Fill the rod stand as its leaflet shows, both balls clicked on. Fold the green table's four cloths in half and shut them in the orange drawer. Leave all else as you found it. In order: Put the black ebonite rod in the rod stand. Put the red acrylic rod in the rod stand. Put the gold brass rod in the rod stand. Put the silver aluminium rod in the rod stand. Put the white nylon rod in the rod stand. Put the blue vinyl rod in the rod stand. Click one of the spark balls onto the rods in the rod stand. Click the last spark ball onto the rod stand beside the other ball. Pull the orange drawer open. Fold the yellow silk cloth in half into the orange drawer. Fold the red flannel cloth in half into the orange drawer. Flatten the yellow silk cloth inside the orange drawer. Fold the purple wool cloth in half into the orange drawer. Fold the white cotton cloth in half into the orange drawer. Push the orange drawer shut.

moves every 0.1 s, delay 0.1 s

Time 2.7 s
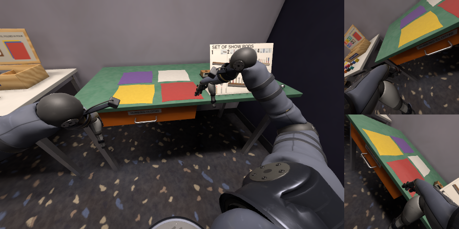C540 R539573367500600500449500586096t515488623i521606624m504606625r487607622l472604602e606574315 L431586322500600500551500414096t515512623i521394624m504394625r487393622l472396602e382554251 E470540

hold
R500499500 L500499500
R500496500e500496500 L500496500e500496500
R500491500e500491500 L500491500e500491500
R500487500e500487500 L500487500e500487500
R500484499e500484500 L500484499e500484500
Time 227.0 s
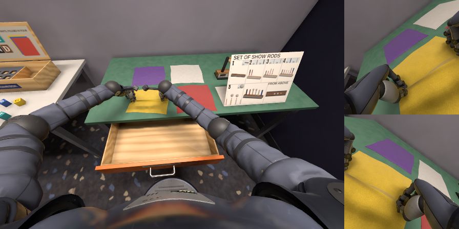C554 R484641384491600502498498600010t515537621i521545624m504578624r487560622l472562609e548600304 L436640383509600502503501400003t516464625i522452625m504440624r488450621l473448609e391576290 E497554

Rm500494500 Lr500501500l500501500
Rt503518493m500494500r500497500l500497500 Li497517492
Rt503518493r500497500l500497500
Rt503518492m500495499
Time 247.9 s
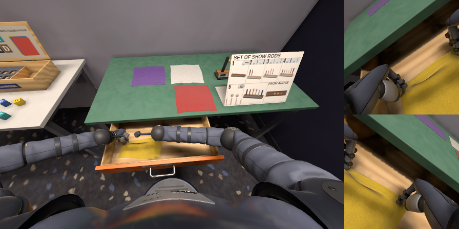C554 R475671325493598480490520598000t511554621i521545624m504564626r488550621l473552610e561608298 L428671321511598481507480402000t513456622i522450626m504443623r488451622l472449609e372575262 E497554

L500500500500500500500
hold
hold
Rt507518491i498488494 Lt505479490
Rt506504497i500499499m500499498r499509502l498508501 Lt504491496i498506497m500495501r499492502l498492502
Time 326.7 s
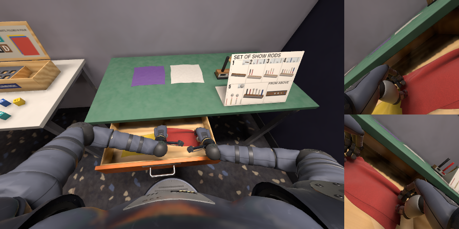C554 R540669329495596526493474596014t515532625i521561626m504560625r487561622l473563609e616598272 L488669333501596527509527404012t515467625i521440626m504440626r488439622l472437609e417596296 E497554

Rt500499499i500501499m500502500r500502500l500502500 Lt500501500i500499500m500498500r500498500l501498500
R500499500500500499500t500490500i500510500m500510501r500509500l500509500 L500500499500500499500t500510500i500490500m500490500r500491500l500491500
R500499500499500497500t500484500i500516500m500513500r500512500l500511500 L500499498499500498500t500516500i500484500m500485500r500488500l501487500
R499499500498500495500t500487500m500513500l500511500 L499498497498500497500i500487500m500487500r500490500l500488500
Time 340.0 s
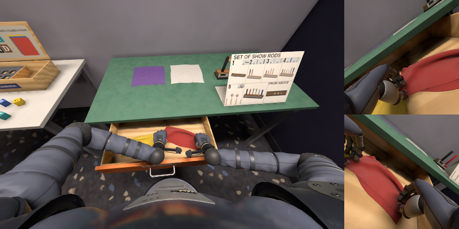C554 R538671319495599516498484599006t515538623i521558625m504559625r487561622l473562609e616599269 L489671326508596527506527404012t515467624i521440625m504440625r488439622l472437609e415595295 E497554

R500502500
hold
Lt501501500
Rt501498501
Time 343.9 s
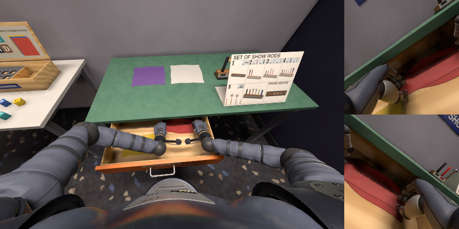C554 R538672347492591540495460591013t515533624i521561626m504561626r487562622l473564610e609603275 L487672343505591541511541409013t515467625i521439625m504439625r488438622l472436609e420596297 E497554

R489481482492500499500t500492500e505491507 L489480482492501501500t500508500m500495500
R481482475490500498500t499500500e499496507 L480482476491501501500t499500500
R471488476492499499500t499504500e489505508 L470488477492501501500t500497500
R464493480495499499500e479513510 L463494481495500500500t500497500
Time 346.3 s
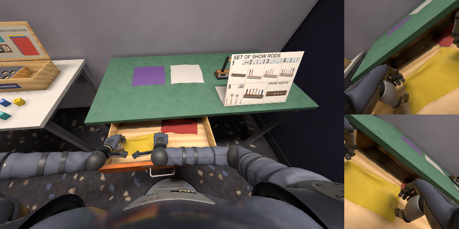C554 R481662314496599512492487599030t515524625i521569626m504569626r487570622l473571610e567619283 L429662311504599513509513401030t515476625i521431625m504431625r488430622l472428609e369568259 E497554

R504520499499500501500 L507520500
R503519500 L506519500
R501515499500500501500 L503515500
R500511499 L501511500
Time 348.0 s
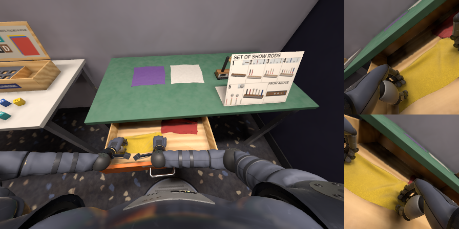C554 R477673316494599514492486599012t515533623i521559625m504560625r487558622l472560610e563621281 L427673313504599514509514401014t515467624i521439625m504438625r488441622l472439609e372574263 E497554

R499499513505500501500t501510496i500494498m500497499 L498500512505500500500t501489496i500506498m500504499r500503500
R499500513505500500500t500506498i500496499 L500500512505500500500t500502500i500499500m500501500r500497500l501497500
R499500513505500500500t500502499i499497499m500499500r500499500l500499500 L499500512505499501500t499506502i500497501r500496500
R499500512504500501500t500500501i499498500m500500501l500498500 L499499512504499501500
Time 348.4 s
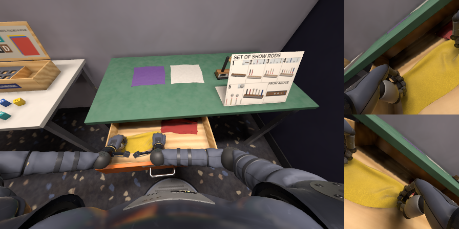C554 R476673321494598520493480598000t516542621i521555624m504557624r487555622l472557610e562620282 L426673318503598520509520402002t516459622i521444624m504441624r488443622l472441609e372575263 E497554

R500500511504500501500t500498501i500499500r500498500e499497505 L499500510504500500500l500499500
R500500509503500500500t500497502 L500500508503500500500m500499500
R499500506502500500500t500497501l500499500 L500500506502500500500
Rt500497501i500500501
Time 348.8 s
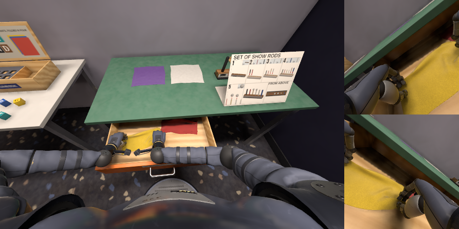C554 R476673326493597525493474596002t516539623i521555624m504557625r487553622l472555610e561619283 L426673323503597526510526404012t515467624i521440625m504440625r488439622l473437609e373577264 E497554

Ri500501501r500499500
Rt500498501
Rl500499500
Rt500502499i500499499m500499500
Rt501509497i500495498m500497499r500499500 Lt501500500
Rt501516495i499491497m500495499
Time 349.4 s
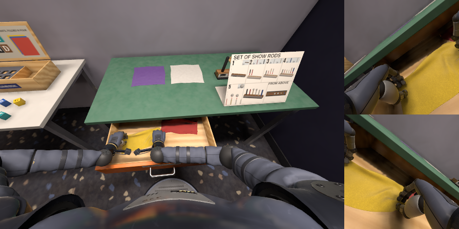C554 R476673327493596526493474596005t515536624i521555625m504557625r487552622l472554610e561619283 L426673324503596527510526404012t515467624i521440625m504439625r488439622l473437609e373577264 E497554

Rt502517494i499491497
Rm501496498l500499500
Rt502516493i499489496m501495498r500499500l500498500
Rt502516493
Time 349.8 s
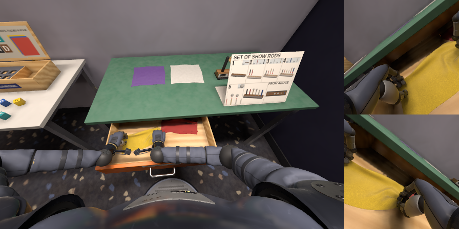C554 R476673327493596526493474596000t515541623i521554625m504554624r487551622l472553610e561619283 L426673324503596527510526404012t515467624i521440625m504439625r488439622l473437609e373577264 E497554

hold
Rt502517493r500499499
Ri500488496m500495498
R500499501 L500498500
R500497501499500500500r500499500l500499500 L500493500
R501495502498500500500i499488495 L501490498e497493499
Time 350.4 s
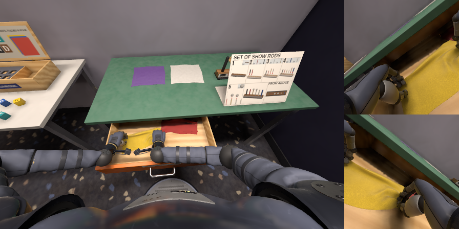C554 R476673327493596526493474596000t515541623i521554626m504553624r487549621l472551610e561619283 L426672324503596527510526404012t515467624i521440625m504439625r488439622l473437609e373577264 E497554

R501493503497500500500m500495498 L502490493499500500500t499500500e496492498
R501491504497500500500 L503492488498500500500e496494496
R500491504497500500500t502518493 L504497484497500500500e496497494
R500491503497500499500 L504500483497500500500e498499496
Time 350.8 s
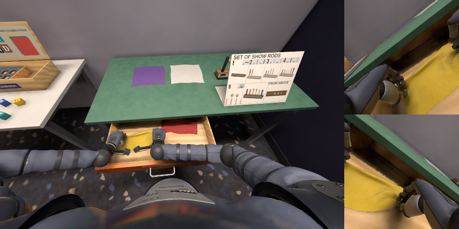C554 R476670328493597522493477597000t515541623i521554626m503552624r487548621l473550610e561618285 L426668321503597525510525404012t515467624i521440625m504439625r488439622l473437609e372574263 E497554

R500492503497500499500 L504501483497500500500
R500491503497500500500r500499500l500499500 L504503486497500500500
R500492503497500500500i499487495m501495498 L503509489
R501494503497500500500 L502511494
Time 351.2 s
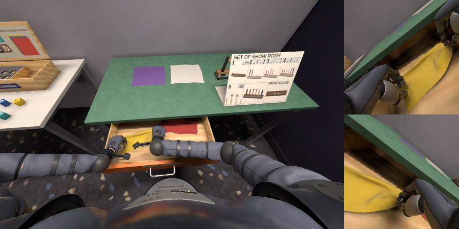C554 R476666329494598518493481598000t515541623i521554626m503552625r487548621l473550610e562617287 L428669314503598521510521403012t515467624i521440625m504439625r488439622l473437609e371574261 E497554

R500495502498500500500 L500510498
R500497501 L500506500
R500498500499500500500 L500503500
R500499500 Lt501500500
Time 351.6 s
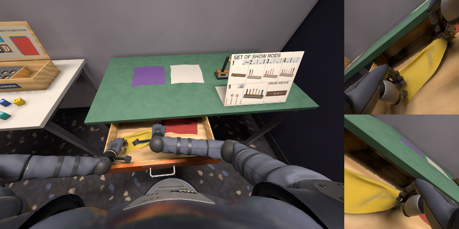C554 R476664330494599515493484599000t515541623i522554626m504552625r487547621l473550610e562616288 L428673312503598521510520403012t514466624i521440625m504439625r488439622l473437609e372577262 E497554

hold
hold
R499502499 L499501502t501501501
R498504498 L498500505t501502501
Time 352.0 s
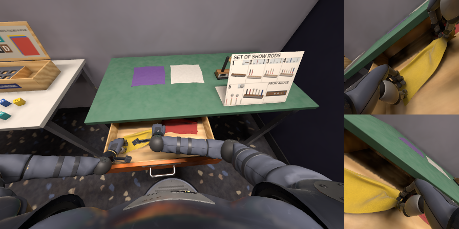C554 R476664330494599514493485599000t515541623i522554626m504552625r487547621l473550610e562616288 L428673312503598521510520403011t515466624i521440625m504439625r488439622l473437609e372577262 E497554

R498505497 L497500508501500500500
R498506496 L496501510502500500500
R497506495 L496501510
R497506496 L496501510502500501500t499502500
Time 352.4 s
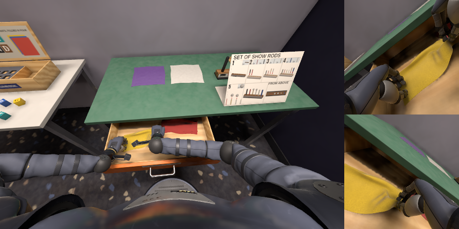C554 R475666328494599514493485599000t515541623i522554626m504552625r487547621l473550610e561617287 L427673316503598522510522403012t516466625i521440625m504439625r488439622l473437609e372576262 E497554

R497506496 L496501510502500501500
R497506496 L496501510502500500500e502499505
R497506496 L496501509502500500500
R497506496 L496501508
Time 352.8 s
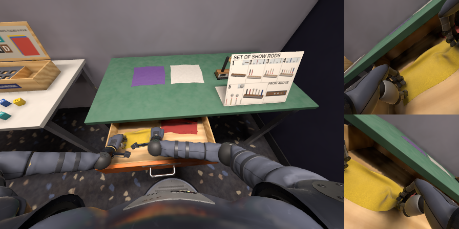C554 R474669327494599514493485599000t515541623i522554626m504552625r487547621l473550610e559618286 L425673320502597524509524403013t515467624i521440625m504439625r488439622l473437609e372576263 E497554

R497505497 L497501507501500501500t499501500
R498503498 L498501506
L499501504501500500500
Lt499501501
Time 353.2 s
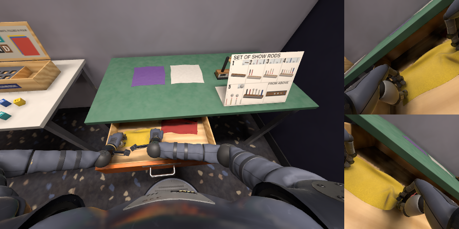C554 R473671325494599514493485599000t515541623i522554626m504552625r487547621l473550610e558619285 L424673322502597525509525404012t515467624i521440625m504439625r488439622l473437609e373576264 E497554

Lt499500501
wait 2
Rt501510496i499494497m500501499r500506501l499505500 Lt500501500
Rt500494500i499508500m500511501r499514501l498517501
Rt500482501i499516500m500517500r499520500l500522500
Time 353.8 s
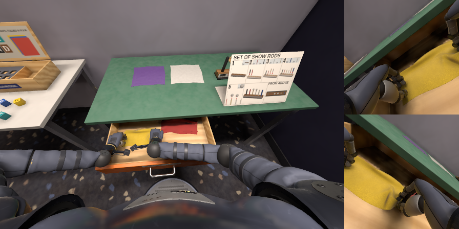C554 R473671325494599514493485599000t515541623i522554626m504553625r487549621l472551610e558619284 L424673322502597526509526404011t514466625i521440625m504439625r488439622l473437609e373576264 E497554

Rt500479502i500515500m500515501r501514500 Lt500502500
Rt500486501i500511500m500509500r501509500l501508499
Rt500495500i500504500r501506500l500504499
Lt501502500
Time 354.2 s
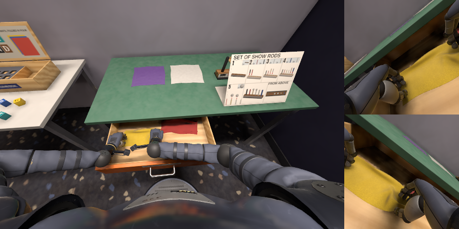C554 R473671325494599514493485599032t515523625i521570626m504570625r487568622l472572610e558619284 L424673322502597526509526404012t515466624i521440625m504439625r488439622l473437609e373576264 E497554

Rl500501500
hold
Lt500502501
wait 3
R500494500e501498505
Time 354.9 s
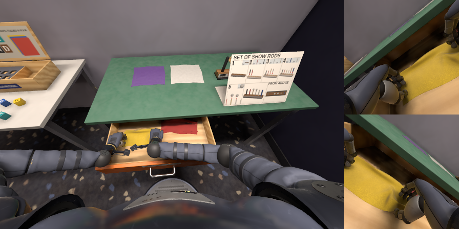C554 R473671325494599514493485599035t515522624i521572626m504571625r488572622l472574609e558619285 L424673322502597526509526404012t515466624i521440625m504439625r488439622l473437609e373576264 E497554

R500488500e502497506
R500485500e502497505
R500487500
R500492500
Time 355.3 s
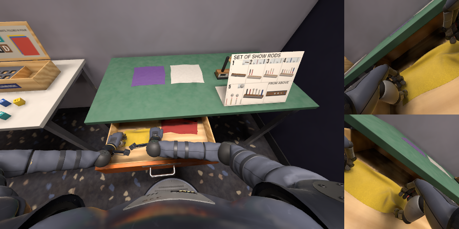C554 R473666325493599514493485599035t515522624i521572626m504571625r488572622l472574609e559617286 L424673322502597526509526404012t515467624i521440625m504439625r488439622l473437609e373576264 E497554

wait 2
Lt501502501
Rt500497500i500503500m500503500r500503500l500503500
R501502503498499499500
R503504506496499499500
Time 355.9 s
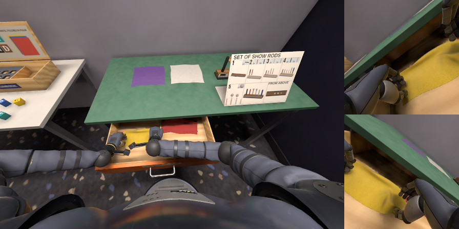C554 R473664325494599514493485599036t515521624i521572626m504572625r488573622l472575609e559617287 L424672322502597526509526404012t515466625i521440625m504439625r488439622l473437609e373576264 E497554

R505506509494500499500
R507508509493500498500 Lt500503500
R506509508494500498500
R504510506495500499500
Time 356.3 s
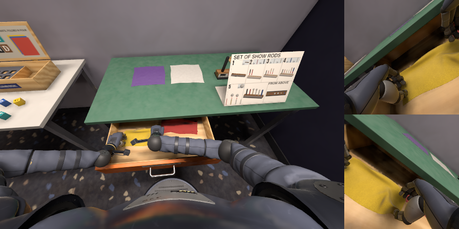C554 R475667328496600506492493599040t515519624i521574626m504574625r488575622l472577609e559616288 L424672322502597526509526404012t515466625i521440625m504439625r488439622l473437609e373576264 E497554

R502511503
R501511501
R500509500
R500507500
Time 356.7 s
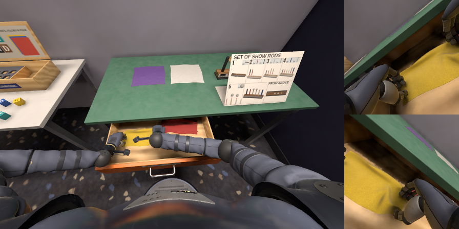C554 R476672330497600502492498600040t515519624i521574626m504574625r488575622l472577609e559616288 L424673322502597526509526404012t515467624i521440625m504439625r488439622l473437609e373576264 E497554

hold
hold
hold
Rt500498500i500502500m500503500r500502500l500502500
Rt500488500i500510500m500511500r500511500l500511500
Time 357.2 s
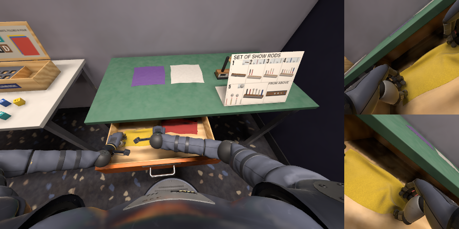C554 R476673330497600502492498600040t515519624i521574626m504574625r488575622l472577609e559617288 L424673322502597526509526404012t515467624i521440625m504439625r488439622l473437609e373576264 E497554

Rt500483500i500512500m500513500r500513500l501510500 Lt500502501
Rt500488500
Rt500497500l500502500
Rl500502500 Lt500503501
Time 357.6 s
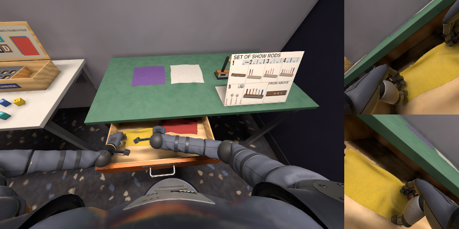C554 R476673330497600502492498600067t515505624i521586626m504587625r488587622l473587609e559617287 L424673322502597526509526404012t515467624i521440625m504439625r488439622l473437609e373576264 E497554

hold
Rl500501500
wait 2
R500492499 L500494500
R500483498e503496505 L500485499
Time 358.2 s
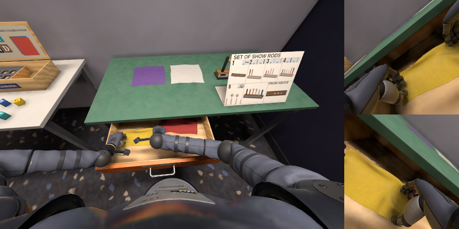C554 R476673330497600502492498600066t515506624i521587626m504588625r488588622l473589609e559617287 L424672323502597526509526404012t515467625i521440625m504439625r488439622l473437609e373576264 E497554

R502475496e506494507 L502476499498500500500t501500500
R505472494e508495506 L504471498496500500500t500498499
R509470492501500500500e511496504 L507469497493500500500
R511471491e512496503 L508471496491500500500
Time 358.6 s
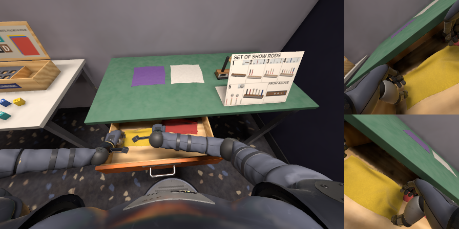C554 R477664328497600502492498600066t515506624i521587626m504588625r488588622l473589609e561615290 L425664322502597523509523403013t515468625i521440625m504439625r488439622l473437609e370571262 E497554

R511472492501500500500e511496503 L508473496491501500500
R510475493501500500500e509497503 L508475496491501500500
R508480494501500500500e506497503 L506480496493500499500
R506486496 L505485498495500499500
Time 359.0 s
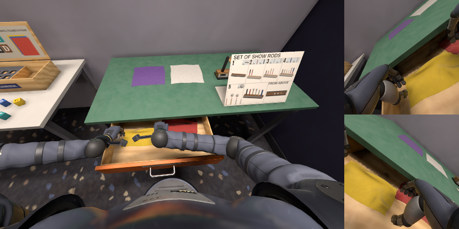C554 R481652324496600504492496600066t515506624i521587626m504588625r488588622l473589609e566613291 L428652319502599510509510401012t515467624i521440625m504439625r488439622l473437609e368563260 E497554

R503493498 L503492499497500500500
hold
R500500500 L500500500
hold
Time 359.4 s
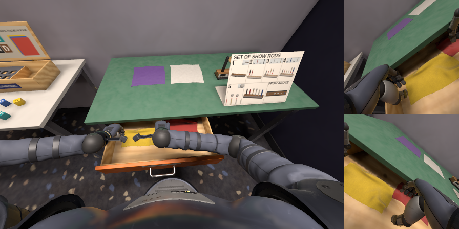C554 R483648323496600504492495600066t515506624i521587626m504588625r488588622l473589609e567613291 L430648319503600505509505401012t515467624i521440625m504439625r488439622l473437609e367561260 E497554

R500498500t500504500i500497500m500496500r500496500l499498500 L500498500t500505500i500495500m500496500r500495500l500495500
R500488502t500512500i500489500m500488500r500488500l499490500 L501488502t500513500i500487500m500487500r500488500l500488500
R501476504t500512500i500489500m500488500r500488500 L501477504t500513500i500487500m500487500r500488500l500487500
R501464507t500502500i500500499m500499500r500495500l500496499 L501465507r500491500
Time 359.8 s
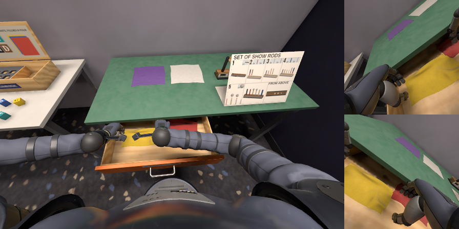C554 R483645324496600504492495600052t515513625i521580626m504580625r488580622l473581611e567612292 L430645319503600505509505401029t515475624i521431625m504431625r488431622l473429610e367560260 E497554

R502459511t500509499i500496499m500498499r500497500l500498499e494486517 L502459510499500500500e497482496
R501464521t500499500i500499500m500499500e495483519 L502463521
R501474533499500499500t500506499i500494500m500496500e496483517 L501474532
R500488542t500500501i500498500e497485514 L500488541499501500500
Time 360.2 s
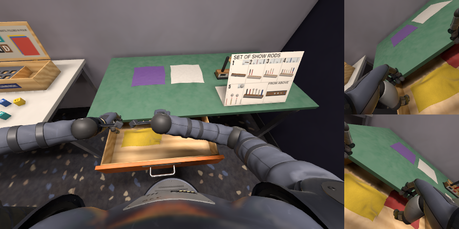C554 R484629331496600504492495600043t515519624i521576625m504576625r488575622l473577609e565607299 L430629326503600505509505401040t515481624i521426625m504426625r488425622l473423609e366553259 E497554

R500498546499500500500t500506500i500497500m500499500e498487512 L499498546
R499502548t500499500i500501500m500499500e497488510 L499502547
R499503548i500501500e495488510 L499502547
R500503547e493488510 L499502546500499500500
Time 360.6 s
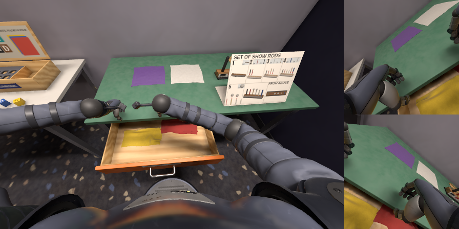C554 R483628350497600503491497600038t515521624i521574625m504574625r488575622l473577609e564601304 L430628345503600503508503400040t515481624i521426625m504426625r488425622l473423609e371551270 E497554

R500503547500500500500e491488510 L499503546
R499503548e487486510 L500503547500500500500
R499503547e485485510 L499503546
R500503545 L499502544500500500500
